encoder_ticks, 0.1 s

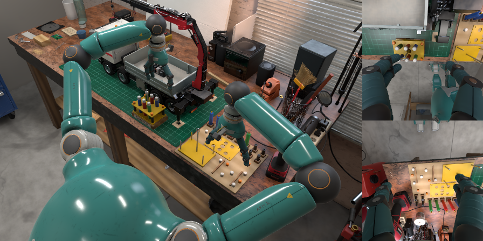R joints 142 63 -76 108 119 -98 -11, 430 -93 1004, 0 0 -100, 0 100 0, 126, tips 0 -75 146, 12 74 147, -12 74 147. L joints 155 84 -99 89 -63 105 -52, 507 307 1049, 0 0 -100, 0 -100 0, 93, tips 0 58 146, 12 -53 147, -12 -53 147. Torso joints 332. Base. Camera -139 -407 1735, 53 49 -69, 68 -73 0
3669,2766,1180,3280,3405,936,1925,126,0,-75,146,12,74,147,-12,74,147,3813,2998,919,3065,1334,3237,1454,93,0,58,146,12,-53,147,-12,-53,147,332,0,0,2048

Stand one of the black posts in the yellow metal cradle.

3669,2766,1180,3280,3405,936,1925,126,0,-75,146,12,74,147,-12,74,147,3816,2996,922,3060,1335,3244,1454,79,0,52,146,12,-42,147,-12,-42,147,332,0,0,2048
